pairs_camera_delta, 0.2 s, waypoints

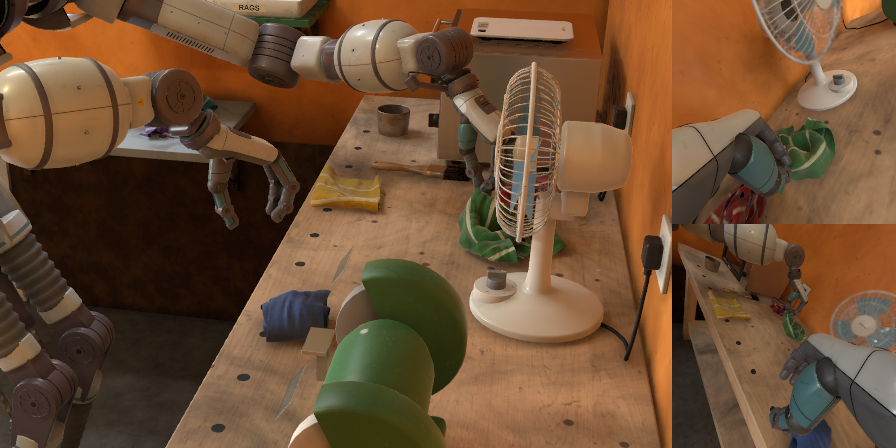R -133 -19 1529, 7 89 45, 91 -24 34, 50, tips 22 23 153, 30 93 155, 6 93 154. L 273 -78 1779, 0 91 42, -75 -28 60, 0, tips 22 -51 150, 30 -69 153, 6 -70 153. Base. Camera 1614, 1 -91 -42

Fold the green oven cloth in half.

R: position x=+0 y=+0 z=+0 grip=-1 thumb thumb_x=+0 thumb_y=-1 thumb_z=+0 index index_x=+0 index_y=+0 index_z=+0 middle middle_x=+0 middle_y=+0 middle_z=+0 | L: position x=-5 y=-8 z=-1 rotation rx=-0.1 ry=-0.1 rz=+0.2 grip=+1 thumb thumb_x=+0 thumb_y=-3 thumb_z=-1 index index_x=+0 index_y=+2 index_z=-1 middle middle_x=+0 middle_y=+0 middle_z=+0 | base forward=+0 left=+0 turn_left=+0.0
